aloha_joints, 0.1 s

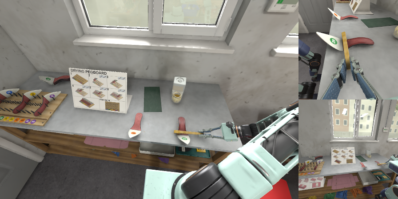R joints 55 68 6 92 35 67 2, 380 -157 30, 12 82 -57, 97 2 24, 13. Torso joints 409. Base. Head 6 49. Camera -2 143 763, 66 7 -75, 10 -99 0
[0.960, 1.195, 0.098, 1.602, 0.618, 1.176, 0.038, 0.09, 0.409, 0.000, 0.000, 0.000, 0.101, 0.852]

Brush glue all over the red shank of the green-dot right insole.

[0.962, 1.195, 0.093, 1.589, 0.614, 1.180, 0.039, 0.07, 0.409, 0.000, 0.000, 0.000, 0.098, 0.850]
